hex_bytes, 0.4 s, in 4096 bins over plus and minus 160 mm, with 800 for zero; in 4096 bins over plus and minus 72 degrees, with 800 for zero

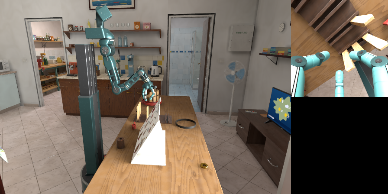R 10 457 1540, -8 100 -1, -97 -8 -21, 48, tips 0 -32 153, 28 16 153, -28 16 152. Base. Camera 635, 0 28 96, 100 0 0

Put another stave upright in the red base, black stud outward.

C058E28CE86B7E59C8AC6800800800800800800800800800800800800
